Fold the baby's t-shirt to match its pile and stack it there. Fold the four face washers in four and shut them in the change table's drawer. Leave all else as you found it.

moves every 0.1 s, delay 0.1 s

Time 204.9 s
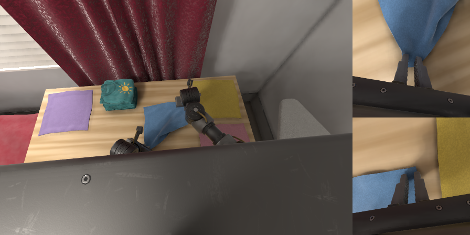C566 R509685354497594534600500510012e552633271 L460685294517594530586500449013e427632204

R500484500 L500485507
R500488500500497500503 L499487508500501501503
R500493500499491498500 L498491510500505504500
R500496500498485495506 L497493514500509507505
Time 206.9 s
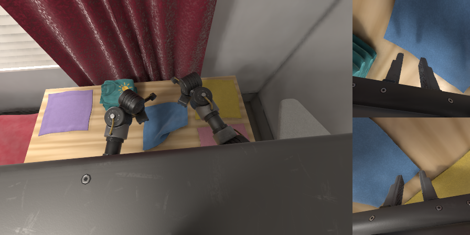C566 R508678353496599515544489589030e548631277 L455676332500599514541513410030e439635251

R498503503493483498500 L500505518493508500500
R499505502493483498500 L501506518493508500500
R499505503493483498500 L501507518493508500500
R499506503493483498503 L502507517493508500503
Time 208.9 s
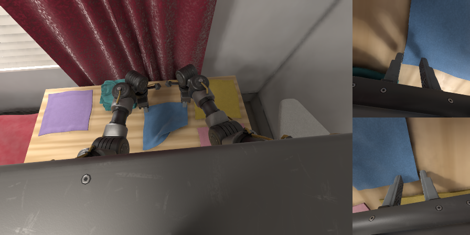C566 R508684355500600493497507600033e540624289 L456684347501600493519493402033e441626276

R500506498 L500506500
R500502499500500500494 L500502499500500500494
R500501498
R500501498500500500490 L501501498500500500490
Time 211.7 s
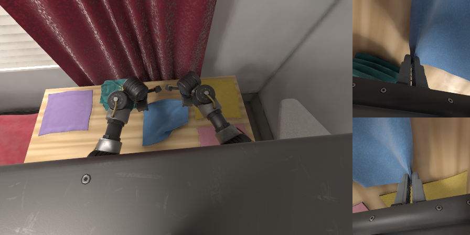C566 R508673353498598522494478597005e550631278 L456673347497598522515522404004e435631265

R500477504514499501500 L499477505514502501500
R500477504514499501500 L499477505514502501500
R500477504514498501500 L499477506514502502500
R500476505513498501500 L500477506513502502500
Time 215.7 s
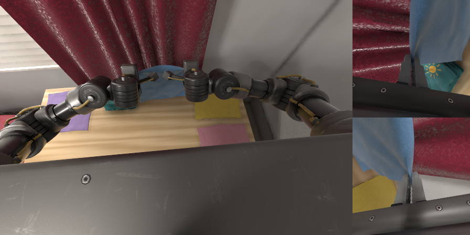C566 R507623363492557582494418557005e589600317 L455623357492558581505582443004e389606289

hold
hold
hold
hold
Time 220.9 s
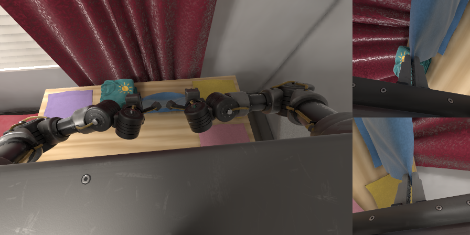C566 R510639340493564576493423564005e589602314 L457639335493564576507577436004e387610284

hold
B498500500
B491500500
B478500500
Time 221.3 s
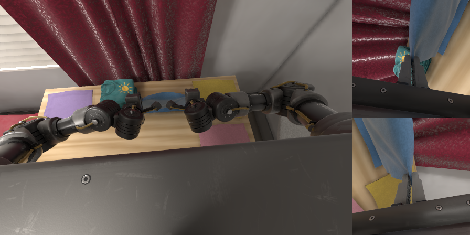C566 R510639340493565576493424564005e589602314 L457639335493565576507576436004e387609283

B464500500
B453500500
B444500500
B440500500
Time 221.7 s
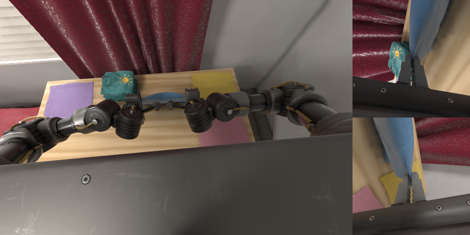C566 R510639340493565576493424564005e589602316 L457639335493565576507576436004e387610286

B438500500
B441500500
B446500501
B456500501
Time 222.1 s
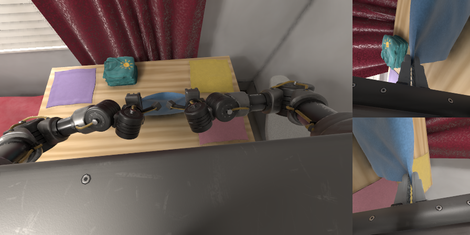C566 R510639340493564576493423564005e589602317 L457639335493564576507577436004e387610287

B467500500
B480500500
hold
hold
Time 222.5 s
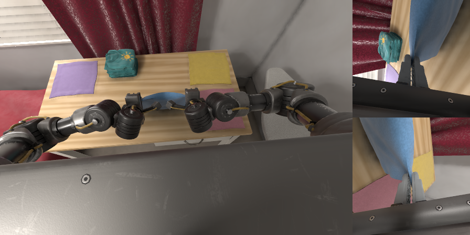C566 R509638341493564577493423564005e589603316 L457639336493564576507577436004e387610286

hold
hold
hold
hold
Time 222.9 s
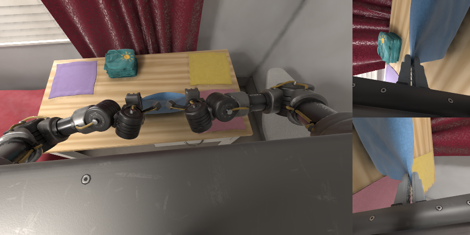C566 R510639340493565576493424564005e589602313 L457639335493565576507576436004e387609283

hold
hold
hold
hold
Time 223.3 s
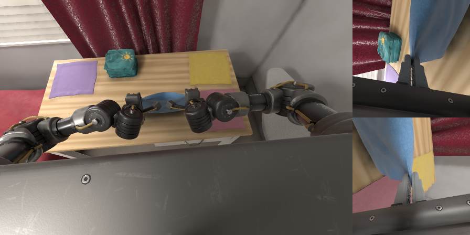C566 R510639340493564576493424564005e589602314 L457639335493564576507576436004e387609283

R500499499
hold
hold
hold
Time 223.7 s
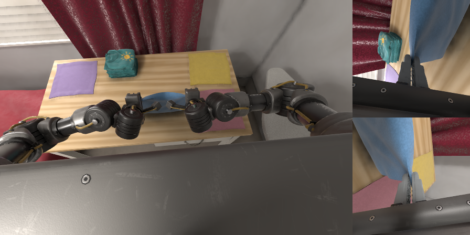C566 R510639340493564576493423564005e589602314 L457639335493564576507577436004e387610284

hold
hold
hold
R500501498 L500501499
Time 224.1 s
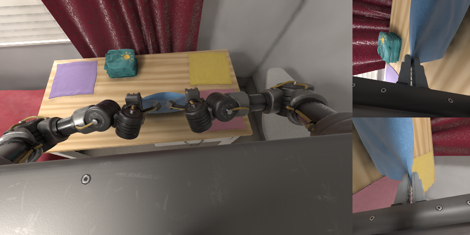C566 R510639340493564576493424564005e589602314 L457639335493564576507576436004e387609284

R501507494498500500500 L501507494498500500500
R501513488496500500500 L501513488497500500500
R502517484495500500500 L502517484496500500500
R502518484496500500500 L501517484496500500500
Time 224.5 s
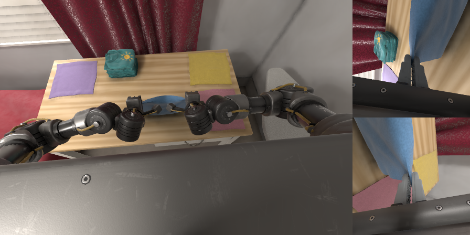C566 R510642337493567574493426567005e589604312 L458643332493567574507575434004e388611282

R502519485496500500500 L502518484495500500500
R501518486495501500500 L501518486495500500500
R501518486494500499500 L501518486494500499500
R501518486494500499500 L501518487494500499500
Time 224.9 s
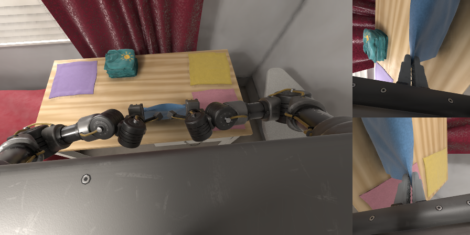C566 R510650331493572569493430571005e589607310 L458650326493571570507570429004e388613279

R501518486494500500500 L502518486494500499500
R501518487494500500500 L502518487494500500500
R502519488494500500500 L501519488494500500500
R502517489495500499500 L501518489494500499500
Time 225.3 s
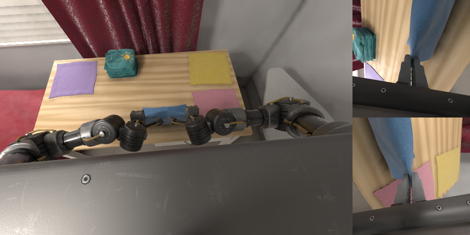C566 R511657326494577563493437577005e590611304 L459657321493577563508564423004e388615275

R501511493 L500511493
R500504497499500500500 L500505497
hold
R500500500
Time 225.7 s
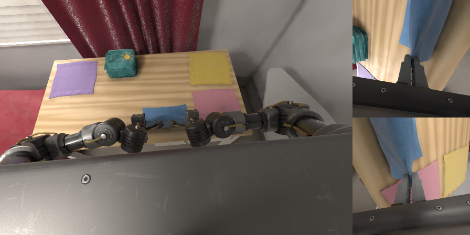C566 R511661323494579560492439579005e591613302 L459661318494579560508561421004e388617273

hold
hold
L500500499
hold
Re500496505
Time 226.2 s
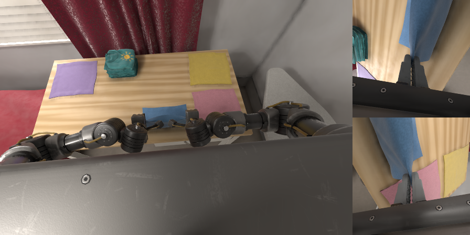C566 R511661323494579560492439579005e591613302 L459661318494580560508561421004e388617273

Re499493509
R498500503498500500500e501500500 L500500503498500500500
R496501510493500499500e502522470 L500501510493501499500
R496503516489500499500 L499503517489501499500
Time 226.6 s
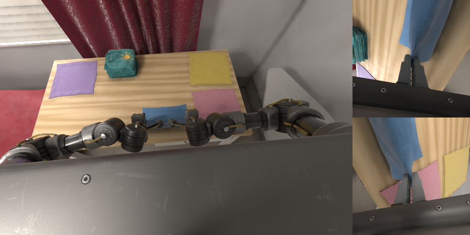C566 R511661324494581559492441580005e591612303 L459661319494581559508559420004e388617272

R498505518487500499500 L496504518488500499500
R499506518488500499500 L495505517488499499500
R499508519488500499500 L494507518488499500500
R499510519488500498500 L494510518487499500500
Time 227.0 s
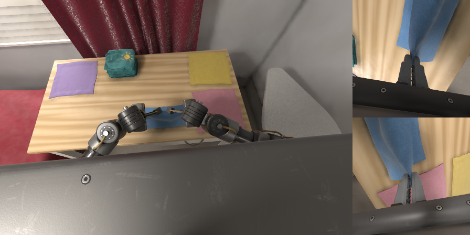C566 R509663332496590543491457590005e583629279 L458663327497590543509543410004e407633249

R498512518487500498500 L494511518486500500500
R498513517486500498500 L495514515486500499500
R498514515486501499500 L496514514486500499500
R498516514486501498500 L497516513486500499500
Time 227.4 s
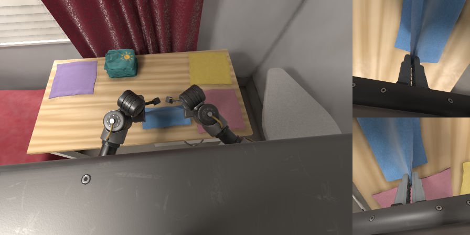C566 R509668338497597525490475596005e564634269 L455668333498597526509526404004e429636248

R499517513487500498500 L497516513486500499500
R499517512487500498500 L498517512486500499500
R499516509487500499500 L498516510486500499500
R499516508487500499500 L498516507487500499500
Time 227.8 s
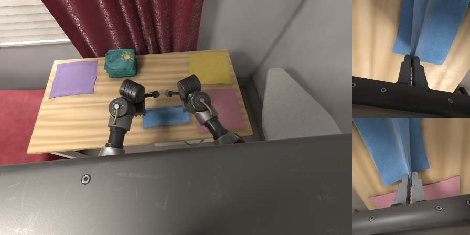C566 R508675343499600506490494599005e550632273 L455675338500600506509506401004e439633258

R499516506488500499500 L498516506488500499500
R500513504490500498500 L499514504490500499500
R500507502494500499500 L500507502494500500500
hold
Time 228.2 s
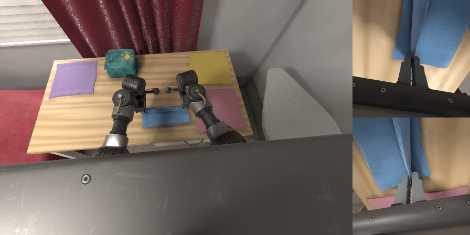C566 R508681345501600490490510599005e542628280 L454681340501600491509491401004e442630268

hold
L499499499
hold
hold
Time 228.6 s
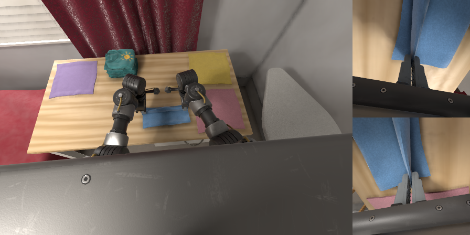C566 R508681346501599490490510599005e541628281 L454681340501600490509490401004e442629270

hold
R501502501501500500500 L500502501
R501503502502500500512 L499503502501499501513
R500502505503500500500 L499502505502499501500
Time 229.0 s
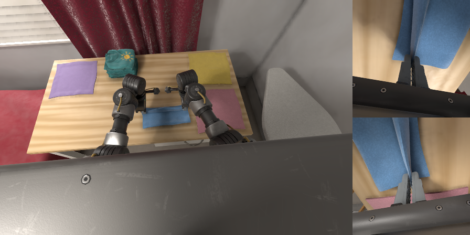C566 R508682346501600490490510599005e541628281 L454682340501600490510490401004e442629269

R500501508504500500529 L498500509504500500528
R499500511504500500500 L499499512504500500500
R499500512504500500531 L499499512504500500521
R498499511505500500500 L500499511504500500500
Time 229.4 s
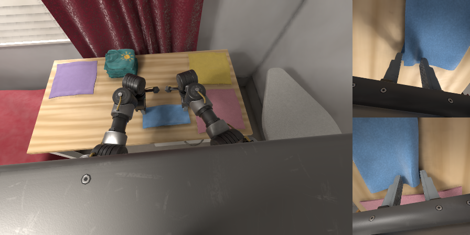C566 R508682349501600495490505599041e542628282 L453682344500600495510495401041e441629270

R499499508504500500500 L500499508504500501500
R499499505503500501500 L500500504503500501500
R500498502 L499499501
R500495500502500500500 L500496499502500500500
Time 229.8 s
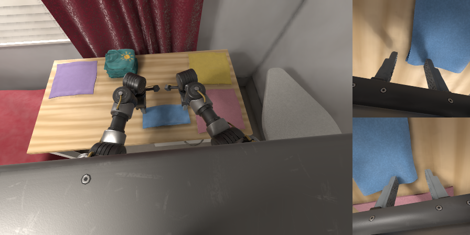C566 R507682352500600500490500600052e543628283 L453682347499600500510500401052e439629271

R500491499504500500503 L500491499504500500503
R500486499505500500500 L500485499505500500500
R501481498506500501500 L500481499506500500500
R504478497511500501500 L497478496511500501500
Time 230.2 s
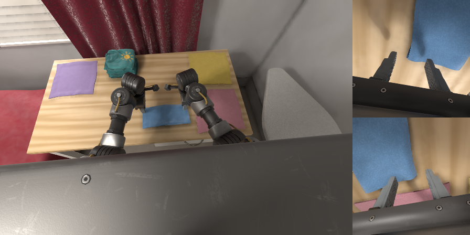C566 R507677352500600506490494599055e545629281 L453677347499600505510505401055e439630269

R508477495516500501500 L494477494516500502500
R513473492519500502500 L489473489519500502500
R516472490518500502500 L487472487518500502500
R511481492512500501500 L490481490512500501500
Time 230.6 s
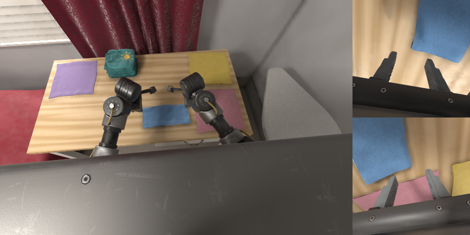C566 R511667350498596527491473596055e556632275 L450667344497596527510527404055e433633259

R505493497
hold
hold
hold
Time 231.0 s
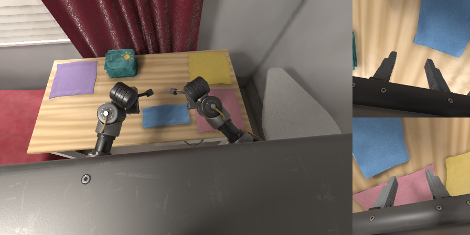C566 R513664348497594534491465593055e565633273 L448664342496594534510534406055e428635253

R496496486502495505500 L490498500502499500496
R493494473505491509497 L479497500504499500492
R493494467507490510500 L472497501504498499500
R496494470508491509500 L473497501504498499496
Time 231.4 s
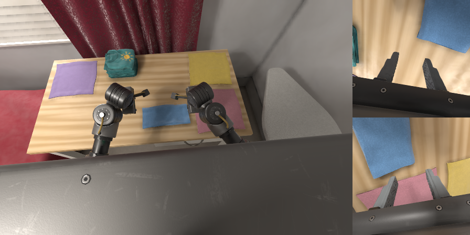C566 R511663342487592537487461591052e564635265 L443664342496593536511537408047e427635251

R499497473509493509500 L473498503504497499500
R502500475509494508497 L473498504504497500496
R504503475510495506500e502498446 L473497503504498500500
R506504475510496505500e508495450 L473497502504498500496
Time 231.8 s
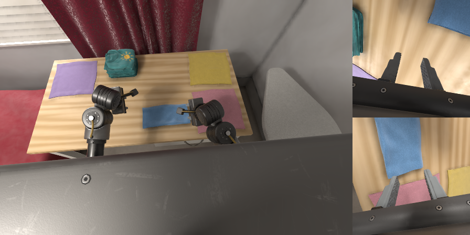C566 R511662331473585546483449584049e564637243 L432663344496591541515541410039e427636248

R508508474509497503500e520492456 L473497501504498499500
R510513472508497502497e524489458 L475497502504498500500
R512519466508497502500e525486454 L484498502503498500500
R512523462508498501500e522483452
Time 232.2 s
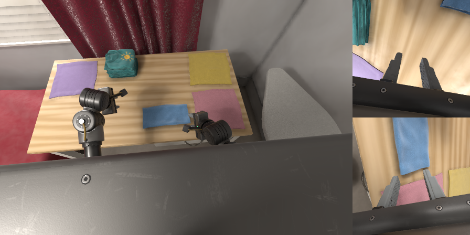C566 R515666320467577554482438576046e570634225 L422662344496589546517546413035e431636246

R511522463506499500500e517483457
R509518468505499499500e512484466
R507515472504499500500e509485471
R508516472505499500497e509484472
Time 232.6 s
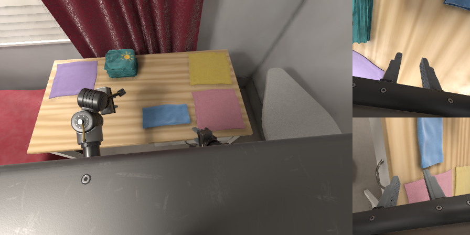C566 R519674306466572560480432570046e577627209 L421661345495588547518547413035e431636246

R510517465507500500500e511479467
R512518458510500500500
R511514462512501501500
R508510475514502502497
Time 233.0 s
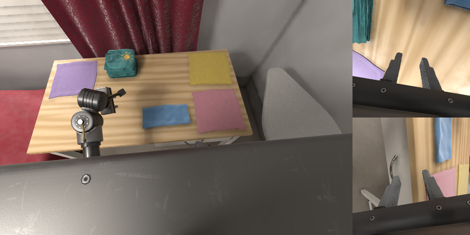C566 R523681291465565567480425563043e582619195 L421662344495588546518546413035e430636246

R505511487516502503500
R504516494516501504500
R507526494514499503500
R510535491511498502497
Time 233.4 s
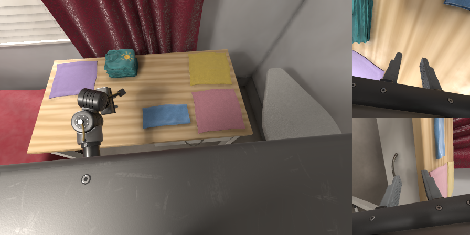C566 R525686286464548580485412546040e583615190 L421662344495588546518546413035e430636246

R512538490508499501500
R512539492505499501500
R508535501504499500500
R503529513503499500497
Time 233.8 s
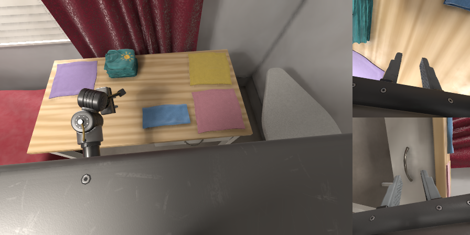C566 R530702283461538584486408536037e581620197 L421662344495588546518547413035e430636246

R496524527503499500500
R492519534503498501500
R493511526
hold
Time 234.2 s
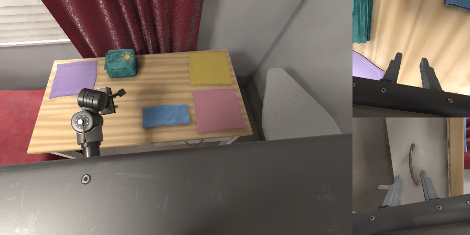C566 R528711293459534585486406530034e577628209 L421662344495588546518546413035e430636246

hold
hold
hold
hold
